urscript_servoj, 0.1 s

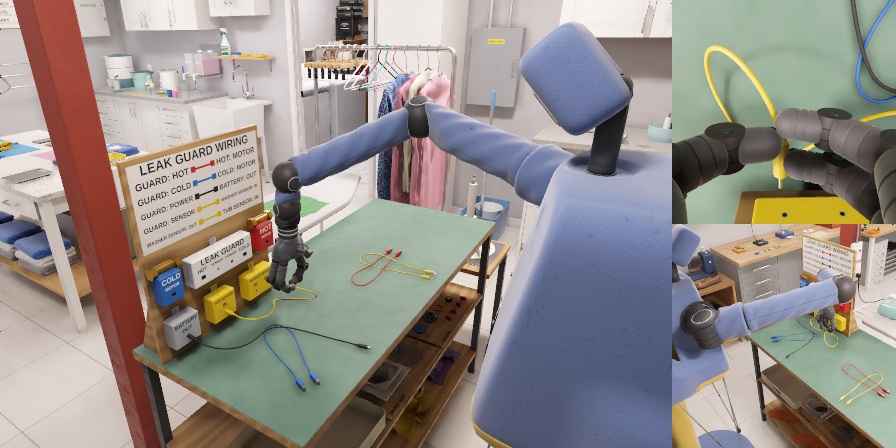R joints 102 27 -113 93 -70 7 69, 830 -114 87, 4 1 -100, 4 100 1, 0, tips 0 -13 159, 15 4 160, -15 11 161. Torso joints 691. Base. Camera -22 801 843, 54 -74 -40, -81 -58 -2
servoj([1.7832, 0.4628, -1.9734, 1.6283, -1.2278, 0.1308, 1.2009])
rq_move(255)
set_thumb([0.000, -0.013, 0.159])
set_index([0.015, 0.004, 0.160])
set_middle([-0.015, 0.011, 0.161])
set_torso([0.691])
set_base([0.000, 0.000, 0.0000])

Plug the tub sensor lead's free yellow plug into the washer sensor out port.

servoj([1.7649, 0.4439, -1.9768, 1.5715, -1.2172, 0.1276, 1.1733])
set_thumb([0.000, 0.008, 0.144])
set_index([0.015, -0.013, 0.149])
set_middle([-0.015, -0.007, 0.150])
set_base([0.000, 0.000, 0.0001])
